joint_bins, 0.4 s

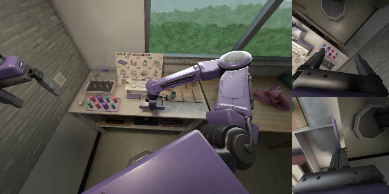R joints 113 54 45 121 -71 -72 21, 414 -225 119, -1 -1 -100, -87 49 0, 5. L joints 151 45 56 102 -9 -118 86, 438 208 469, 0 0 -100, 0 100 0, 94. Torso joints 781. Base. Head -26 54. Camera 116 -32 727, 52 -25 -81, -43 -90 0

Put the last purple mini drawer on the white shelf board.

110 70 149 82 152 131 134 0 128 128 128 128 128 128 128 255 128 128 128 128 128 128
